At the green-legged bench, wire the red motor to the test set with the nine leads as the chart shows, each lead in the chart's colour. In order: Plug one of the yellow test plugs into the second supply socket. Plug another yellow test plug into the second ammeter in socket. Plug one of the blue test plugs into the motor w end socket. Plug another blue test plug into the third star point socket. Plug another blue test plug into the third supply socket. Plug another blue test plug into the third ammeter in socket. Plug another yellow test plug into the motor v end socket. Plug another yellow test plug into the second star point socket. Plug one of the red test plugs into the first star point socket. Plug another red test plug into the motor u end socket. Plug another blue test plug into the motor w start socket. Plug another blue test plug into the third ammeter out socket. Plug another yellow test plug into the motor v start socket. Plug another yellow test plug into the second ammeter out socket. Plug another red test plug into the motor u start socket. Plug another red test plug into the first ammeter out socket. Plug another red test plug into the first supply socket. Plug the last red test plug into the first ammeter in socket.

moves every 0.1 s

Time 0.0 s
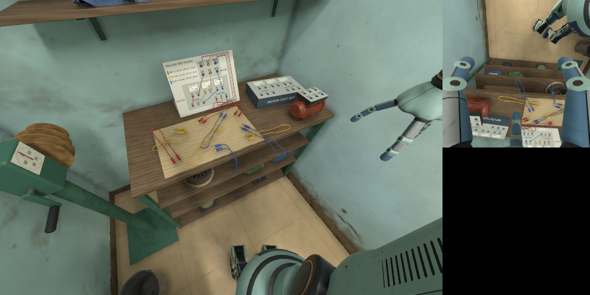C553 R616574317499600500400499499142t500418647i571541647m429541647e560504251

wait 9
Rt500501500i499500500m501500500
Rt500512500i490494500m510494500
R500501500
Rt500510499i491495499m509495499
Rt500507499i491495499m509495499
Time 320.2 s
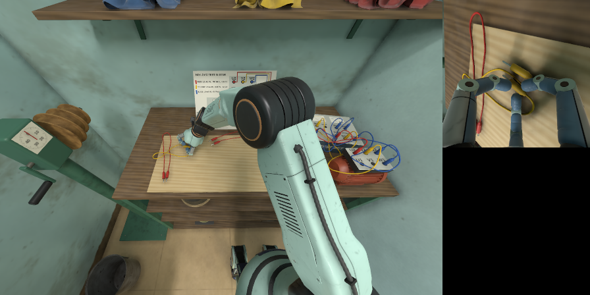C553 R456647363451586513583551476019t500483633i515509632m485509633e521537297

R498502501
hold
R500501500
hold
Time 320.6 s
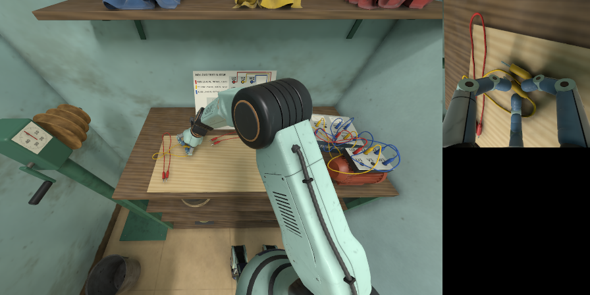C553 R455647363451586514582551476019t500483633i515509632m485509632e521538297

Ri500499501
hold
Rt500505499i496498500m504498500
R499502500501499500500i496498500
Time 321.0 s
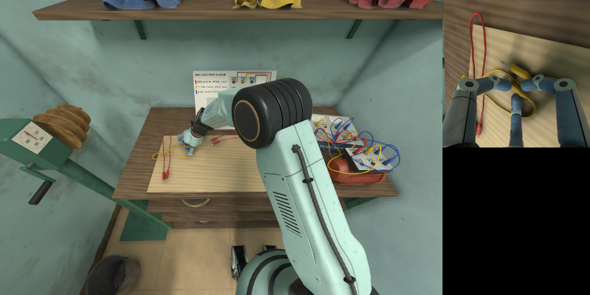C553 R455647363451586514582551476017t500484633i514508633m485508632e521538297

Rt500505500i495498500m504498500
Rt500499500i495497500m499500500
Rm499500500
Rt500499500i498499498m501499499
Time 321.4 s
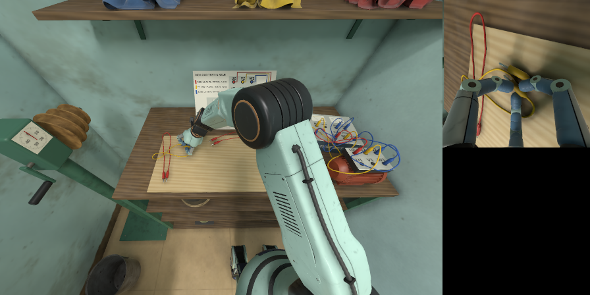C553 R455648363450586514583551477012t500486632i512506634m486507633e521538297

Rt500503499i496498497m505498498
Rt500504498i495497496m506497497
hold
Rt500503499m506497497
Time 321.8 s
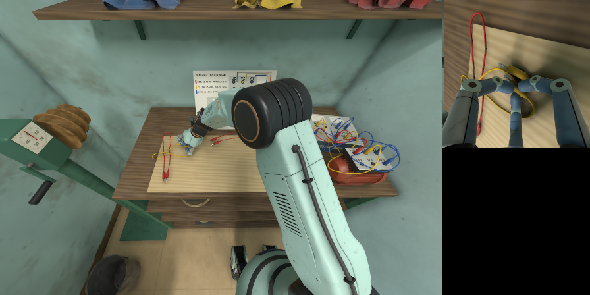C553 R455648363450586514583552477010t500488631i512506633m487506633e521538297

R499499500i493497495m506497496
R499495500t500502499m507497495
R500489500t500503499i492497494m508497495
R500483500t500502500i493498496m506498497
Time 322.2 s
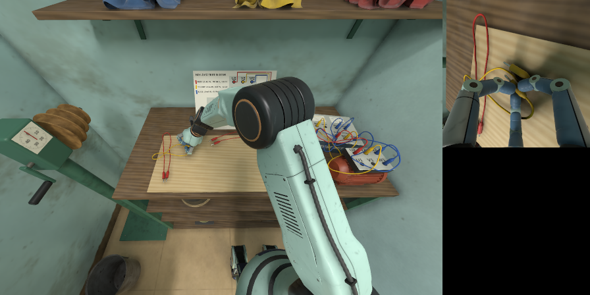C553 R455646363450586514583551477008t500490630i512505633m488506632e522537296

R500479500m506498496
R500479500
R500483500m507497496
R500492500i492498495
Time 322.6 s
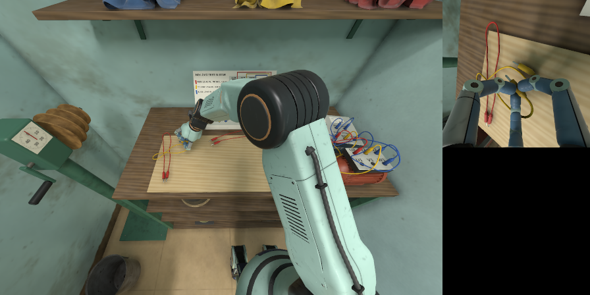C553 R455637363450586514583552477008t500491630i512505633m488506633e523533294

hold
Rt500501499m507497495
Ri492497495
R500496500m508497495
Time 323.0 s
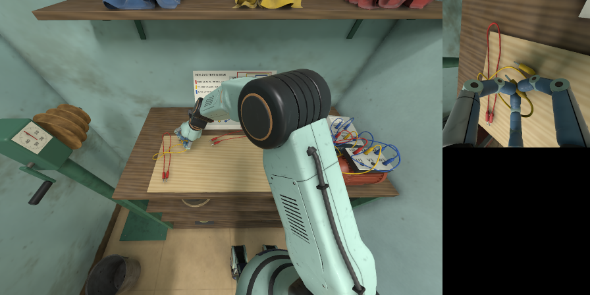C553 R455636363450586514583551477008t500491630i512505633m488506633e523532293

R500488500
R500478499500500499500i491498494
R501468499499501497500t500501500
R502456498499501494500m508497494
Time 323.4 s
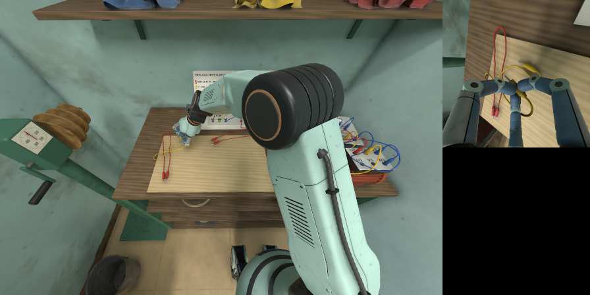C553 R455629363451586514583551477007t500491629i512504633m488505633e525529290

R504445497499501492500
R507441495499501490500i490497493m509497494
R510440493500501490500
R514441490500501490500
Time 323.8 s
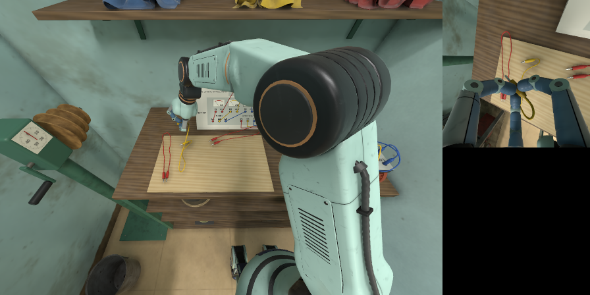C553 R458605361463592514588540475007t500491629i512504633m488505633e527521282

R519443487499502490500
R525446483499502490500t500501500
R532453479500502490500i490498493
R539461475500501491500
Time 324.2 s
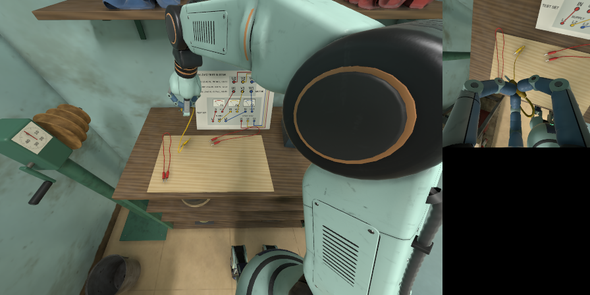C553 R470579354478596515593525473007t500492629i512504633m488505633e532513272

R544469471500501492500
R548479469500502492500
R552487469500502493500
R553494469500501494500
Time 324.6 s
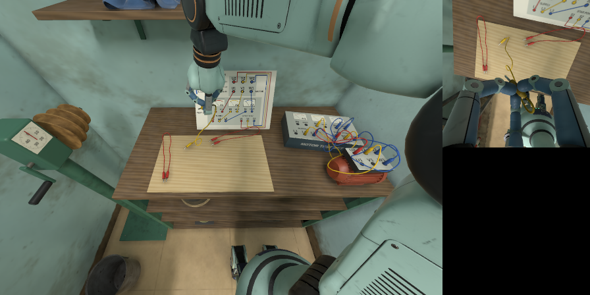C553 R488569342488598517594517471007t500492629i512504633m488505633e544505256

R553499469499501495500
R554503470499501495500
R556505471499501495500
R557506472499501496500
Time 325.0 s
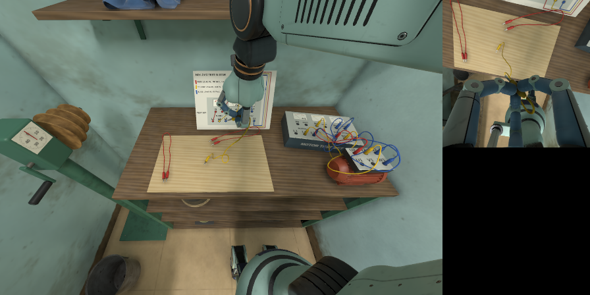C553 R512569329495598517595511469007t500492629i512504633m488506633e555501238

R556506474499501497500m509496493
R557507476499501497500
R558507478498501496500
R559507481497502496500
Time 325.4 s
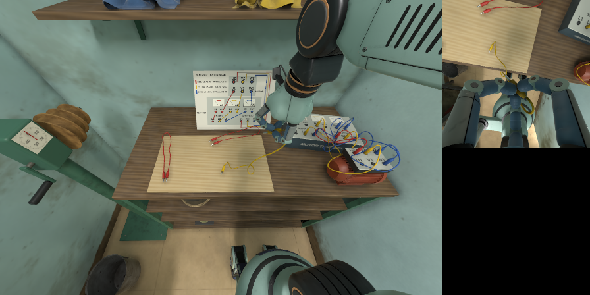C553 R537572318498599517594507468007t500492629i512504633m488505633e557501222

R560507484497502496500
R561507487496501495500
R561507491495501495500
R562507494495501494500
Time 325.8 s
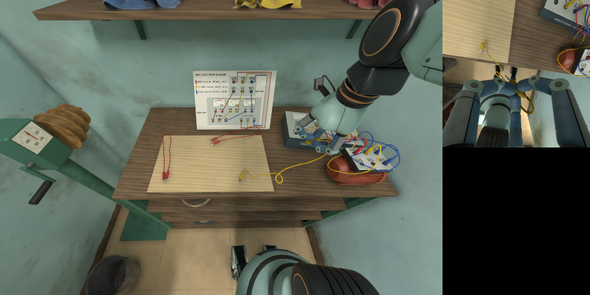C553 R566574311504599511594500465007t500491629i512504633m488505633e549502219

R563508497494501493500
R563508499494502492500
R562507502494502492500
R561508504493501492500
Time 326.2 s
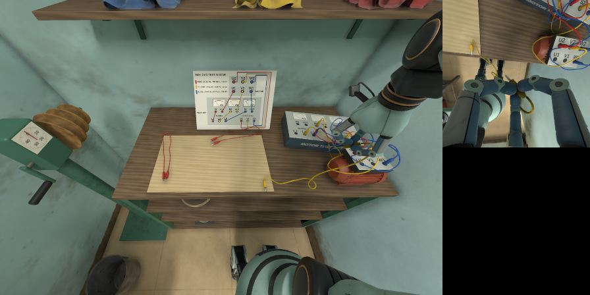C553 R594577310513599503592489463007t500491629i512504633m488505633e548501231

R562510506493501491500
R562513507493501490500
R560515508493501489500t500500501i489499493m510497493
R558521509493501489500
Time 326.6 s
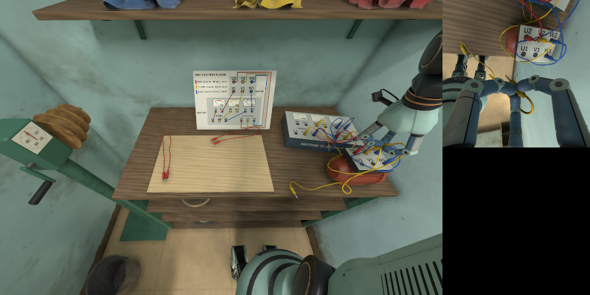C553 R620582313526596492589473464007t500491630i512504633m488505633e557503248

R555528509494501489500
R546534508495501490500
R533537507495500492500
R519534505497500494500
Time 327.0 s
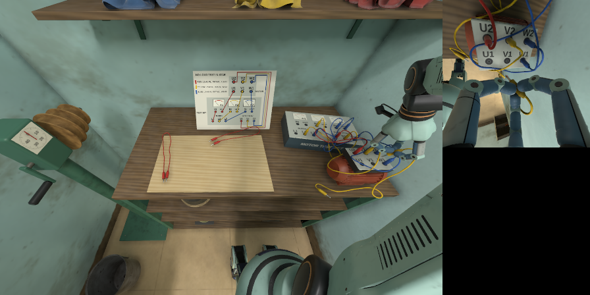C553 R640595316538591483584459465007t500491630i511504633m488505633e567508262

R509529502498500495500
R503519501
R501509500
hold
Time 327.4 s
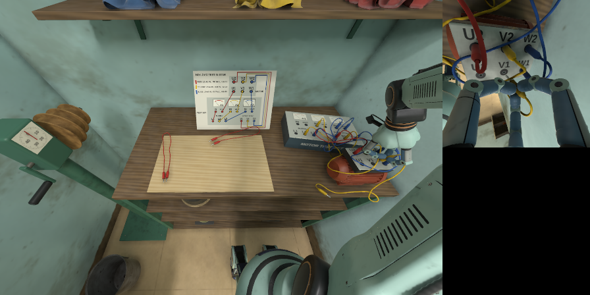C553 R643604317542589481582454466007t500491630i511504633m488505633e570510266

hold
hold
hold
hold
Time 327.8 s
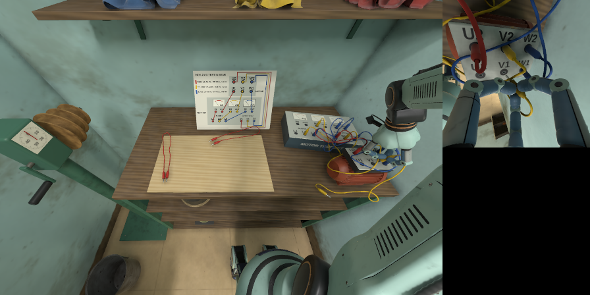C553 R643604316542589481582454466007t500491630i511504633m488505632e570510266

hold
hold
hold
hold
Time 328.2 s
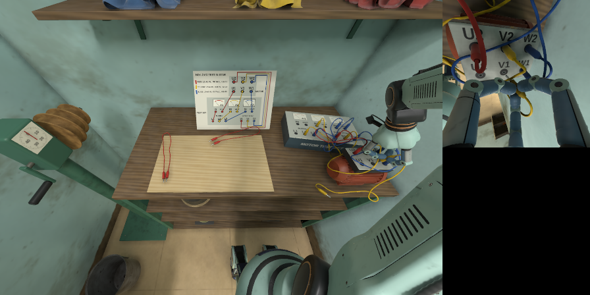C553 R643604316542589481582454466007t500491630i511505633m488505632e570510266

R500502500
R501504500m510498493
R502505499
R500504500i490498493
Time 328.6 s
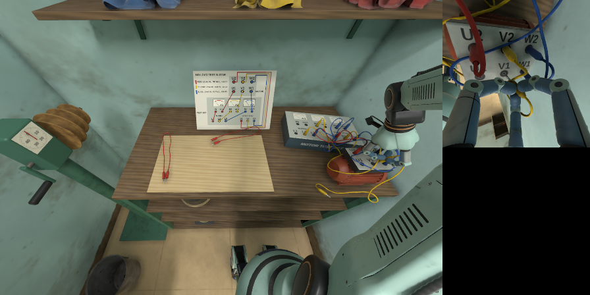C553 R644605316542589481582454466007t500491630i511505633m488505632e571510266

R498502501
R498502501
R499504500
R500505500t500503499i490496494m509496495
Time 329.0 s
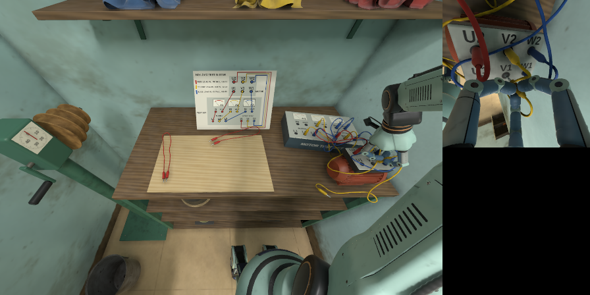C553 R643607317542589481582454466007t500491630i511505633m488505632e571510267

hold
hold
Rm510496494
hold
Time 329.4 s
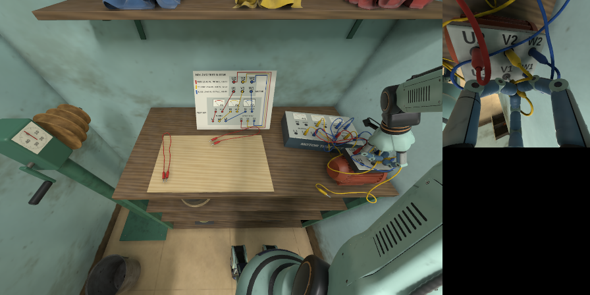C553 R643607317542589481582454466006t500492630i511504634m488505633e571510267

R499500500t500504498i488495491m512495491
R497500501t500505497i486494489m514493489
R495500501
R495500501i485494489m515493489
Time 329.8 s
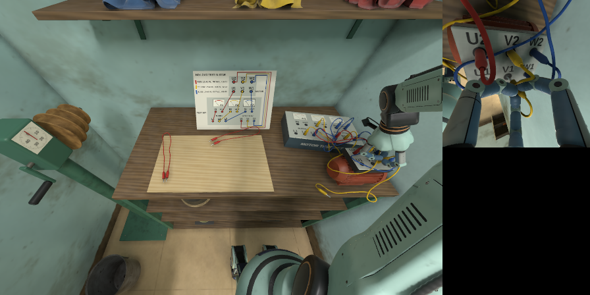C553 R642607317542589481582454466005t500494628i512504633m488506633e570510267

R494500502
R495501502
R497503501t500504499
R498505501t500504498i484494488
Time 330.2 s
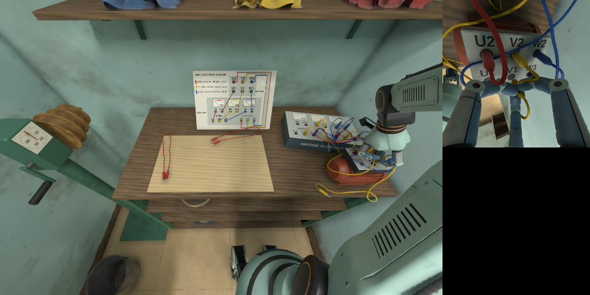C553 R640607317542589481582454466005t500494629i512504634m488506633e570510267

R499506501
R500507500t500504498
R500507500
hold
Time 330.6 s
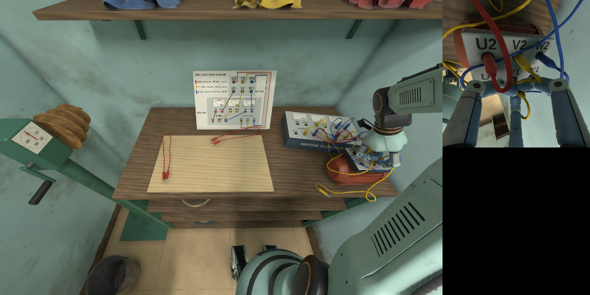C553 R640609318542589481582454466005t500495629i512504634m488506633e570510268

hold
R500500500500500500500
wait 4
R500500500
hold
hold
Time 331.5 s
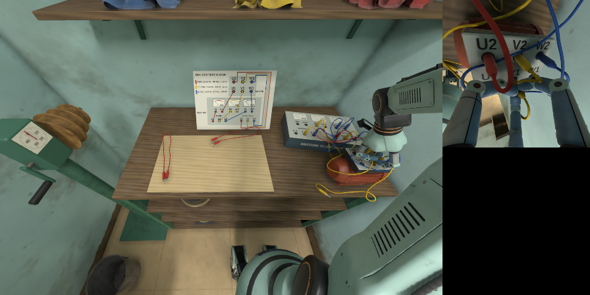C553 R640609318542589482582454466005t500495629i512504634m488506634e570510267

hold
Ri484494488m515493489
R500502500t500499500i490497492m509496492
R500503500t500491503i499502497m501501497
Rt500487504i504505499m496504499
Rt500489503i505506499
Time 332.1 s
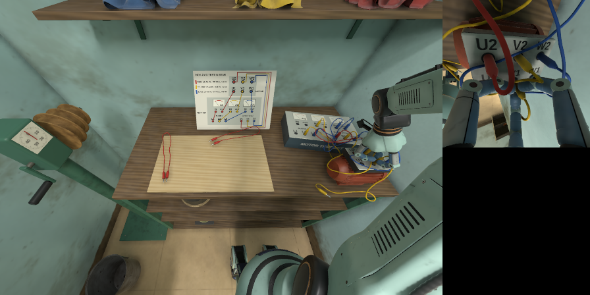C553 R640610318542589482582454466009t500490630i512505632m487506632e570510268

Rt500493502i505505500m496504501
Rt500495501i502502500m498501500
hold
R500500500500500501500t500498501
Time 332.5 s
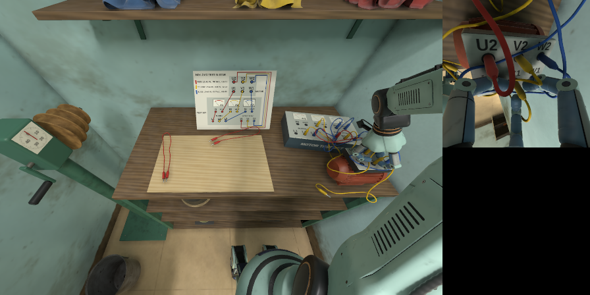C553 R640610318542589482582454466023t500480632i517510632m483509632e570511268

R501498499501500504500
R502497499503500507500
R503497499504500509500t500500501
R504498498505500511500t500501500
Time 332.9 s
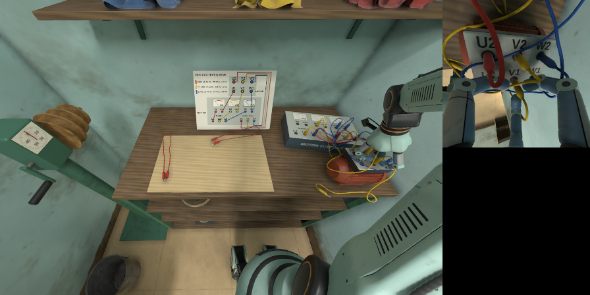C553 R641609317534593485586463464024t500479633i517510632m483509632e571510267

R504498498506500513500t500502499
R504498498505500512500
R502499499503500506500
R501500500501500502500
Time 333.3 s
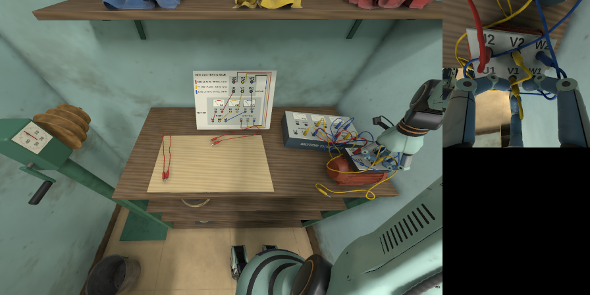C553 R641608317519598492590479462023t500481632i517510632m483509632e574511265

hold
Ri499499500
Rt500502500i498499500m502499500
Rt500505500i496498500m504498500
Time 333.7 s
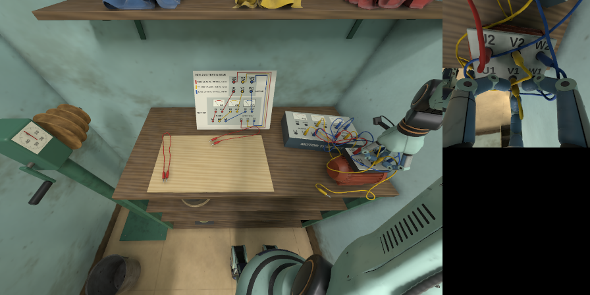C553 R642608317519598491590479462021t500481632i516509632m484509632e575511265

hold
Rt500504500i496498500m504498500
Rt500504500i496498500m504498500
Rt500504500i496498500m504498500
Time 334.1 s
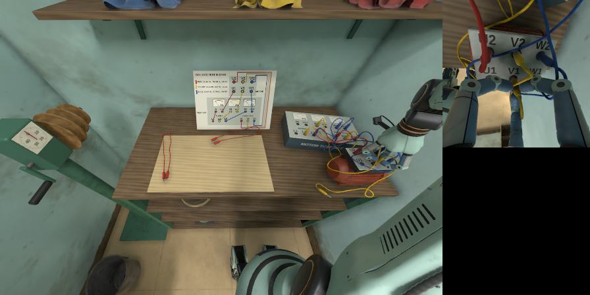C553 R641608317519598492590479462012t500486633i512507633m488507633e575511265

Rt500499500i501500500m502499500
Rt500503497i496497497m504498497
Rt500509494i489494492m511494492
Rt500514491i483491487m516491487
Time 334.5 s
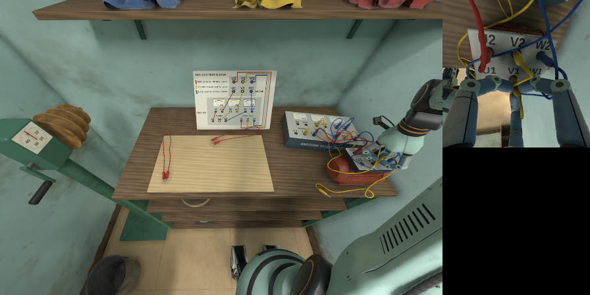C553 R641608317519598491590480462009t500486632i511506632m490505632e575511265

Rt500515490i481490484m518490484
hold
hold
R502502500
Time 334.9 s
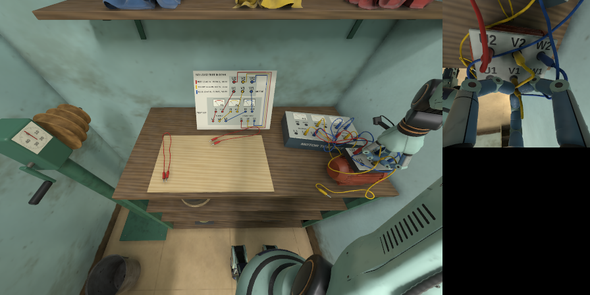C553 R641608317518598492590480462007t500489630i510506632m490505632e575511265

R501504500t500512493
R501506499501500499500
R502508499t500512494
R502510500
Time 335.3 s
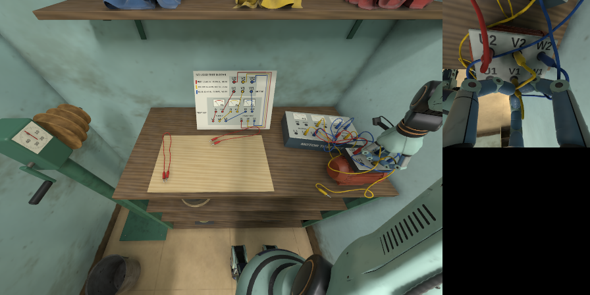C553 R641609317519598493590479462007t500489628i510507632m490506632e575510265

R502512500t500511495
R502513499
R502512499
R503514499
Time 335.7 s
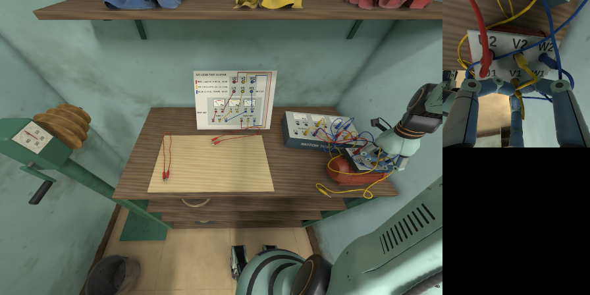C553 R641610317520598493590479462007t500490627i510507631m490507631e575511266

R503516499
R502500500i482488486m517489486
Ri482488486
Rm518489485
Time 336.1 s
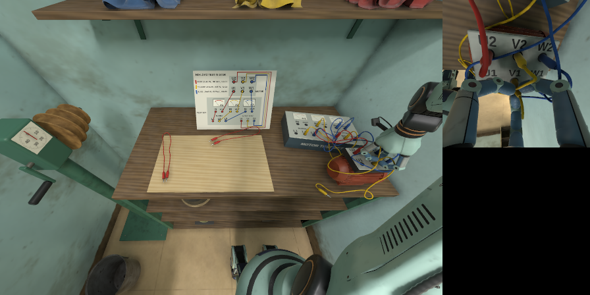C553 R641610317519598492590479462007t500490628i510507632m490506632e575510265

Ri482489484
hold
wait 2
R503504499
Rt500507498i486491489m514492489
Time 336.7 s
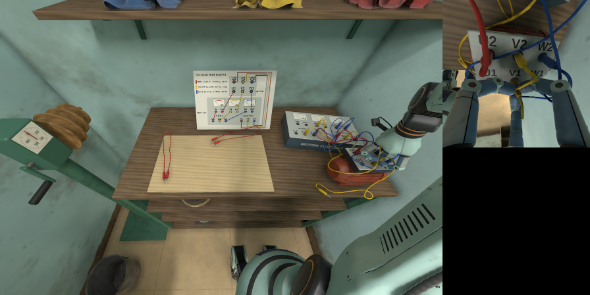C553 R641610317519598493590479462007t500490628i510507632m490506632e575511266

R502503499t500500502i496497496m504498496
R502501499t500494504i504501500m496502500
R499496500t500493504i505502500m495503500
R494488501500498500500t500494504i505502501m495503501
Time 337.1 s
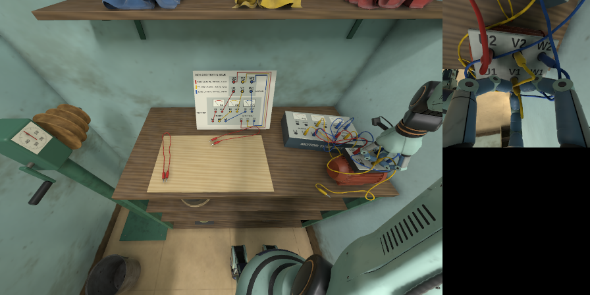C553 R641609317519598492590479462015t500484631i513507632m487507632e574510265

R486481499500490499500t500497502m497502501
R478478496500479498500t500499500i501501500
R471486490501467497500t500501499
R468497484501459497500i499500500m501500500
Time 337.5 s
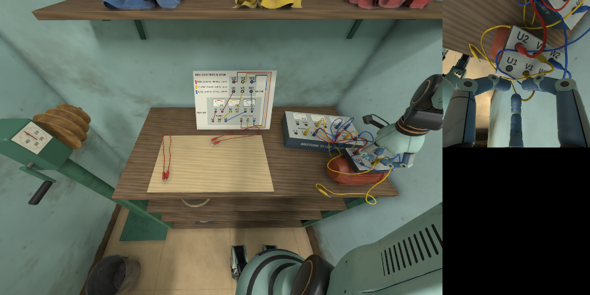C553 R630602314524597502597476499020t500482633i516509632m484509632e565505256

R470507482500455495500
R474514482498455494500
R476517484496455493500
R478518486493456493500
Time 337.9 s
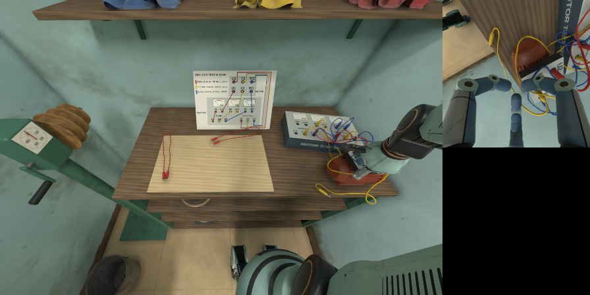C553 R619608307527595516573469561019t500483632i515509633m485509632e554502243

R480520489489458492500
R481521491486458492500
R482523496482459493500
R483525500478460494500
